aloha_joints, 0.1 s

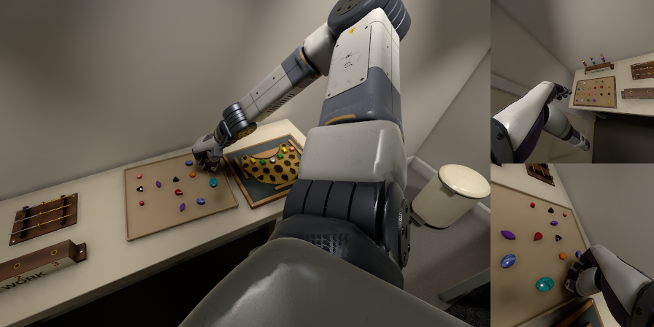R joints -28 112 -14 111 49 -9 55, 452 -444 20, -1 0 -100, 98 19 0, 2, tips 15 34 124, 16 58 126, 6 44 72, -10 40 64, -21 39 58. L joints 99 52 -62 100 74 -98 43, 568 262 378, 0 0 -100, -100 0 0, 96, tips 15 12 123, 21 -106 124, 4 -106 125, -13 -107 122, -28 -104 102. Torso joints 693. Head -59 46. Camera 91 -69 566, 36 -60 -72, -86 -51 0
[1.722, 0.901, -1.085, 1.750, 1.289, -1.705, 0.757, 1.00, 0.015, 0.012, 0.123, 0.021, -0.106, 0.124, 0.004, -0.106, 0.125, -0.013, -0.107, 0.122, -0.028, -0.104, 0.102, -0.497, 1.949, -0.250, 1.945, 0.852, -0.158, 0.958, 0.02, 0.015, 0.034, 0.124, 0.016, 0.058, 0.126, 0.006, 0.044, 0.072, -0.010, 0.040, 0.064, -0.021, 0.039, 0.058, 0.693, -1.030, 0.802]

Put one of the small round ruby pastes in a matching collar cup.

[1.720, 0.902, -1.085, 1.752, 1.289, -1.703, 0.758, 1.00, 0.015, 0.012, 0.123, 0.021, -0.106, 0.124, 0.004, -0.106, 0.125, -0.013, -0.107, 0.122, -0.028, -0.104, 0.102, -0.497, 1.952, -0.251, 1.946, 0.844, -0.157, 0.969, 0.00, 0.015, 0.036, 0.124, 0.017, 0.056, 0.125, 0.006, 0.043, 0.071, -0.010, 0.040, 0.063, -0.021, 0.039, 0.057, 0.694, -1.027, 0.802]
